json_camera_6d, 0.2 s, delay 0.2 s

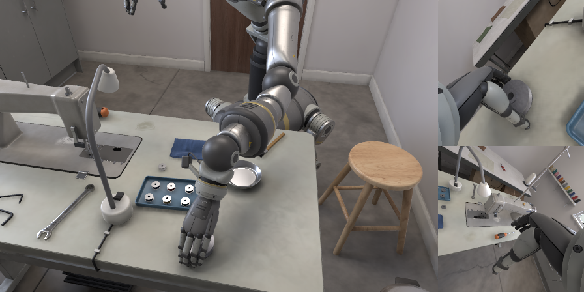R -201 -389 895, 0 78 63, -83 35 -44, 81, tips 13 -10 103, 18 89 104, 3 90 105, -11 90 102, -24 88 86. L -50 203 675, 0 77 63, 43 -57 70, 81, tips 12 12 103, 17 -88 104, 4 -88 105, -10 -87 103, -24 -86 87. Camera 1358, 0 -77 -63
{"right": {"position": [-0.201, -0.389, 0.895], "rotation": [0.558, 0.524, -0.643, -0.830, 0.349, -0.435], "gripper": 0.081, "thumb": [0.013, -0.010, 0.103], "index": [0.018, 0.089, 0.104], "middle": [0.003, 0.090, 0.105], "ring": [-0.011, 0.090, 0.102], "little": [-0.024, 0.088, 0.086]}, "left": {"position": [-0.050, 0.203, 0.675], "rotation": [-0.904, -0.271, 0.330, 0.427, -0.572, 0.701], "gripper": 0.081, "thumb": [0.012, 0.012, 0.103], "index": [0.017, -0.088, 0.104], "middle": [0.004, -0.088, 0.105], "ring": [-0.010, -0.087, 0.103], "little": [-0.024, -0.086, 0.087]}}

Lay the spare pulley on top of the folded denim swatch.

{"right": {"position": [-0.200, -0.389, 0.895], "rotation": [0.558, 0.524, -0.643, -0.830, 0.349, -0.435], "gripper": 0.081, "thumb": [0.013, -0.010, 0.103], "index": [0.018, 0.089, 0.104], "middle": [0.003, 0.090, 0.105], "ring": [-0.011, 0.090, 0.102], "little": [-0.024, 0.088, 0.086]}, "left": {"position": [-0.050, 0.203, 0.675], "rotation": [-0.904, -0.271, 0.330, 0.427, -0.572, 0.700], "gripper": 0.075, "thumb": [0.013, 0.006, 0.105], "index": [0.017, -0.081, 0.106], "middle": [0.004, -0.080, 0.105], "ring": [-0.010, -0.080, 0.102], "little": [-0.024, -0.086, 0.087]}}
